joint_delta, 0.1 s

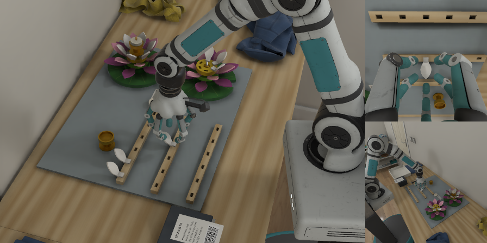R joints 23 21 121 0 38 -43, 470 -169 80, 0 0 -100, 94 34 0, 53, tips 0 -41 147, 39 -13 146, 16 21 146, -21 30 147, -25 -8 147. Torso joints 622. Base. Camera 429 962 1246, 0 -71 -71, -100 -3 3

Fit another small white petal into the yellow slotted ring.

R500507501500492500501t500500500i500500500m500501500r500500500l500500500 B500500500
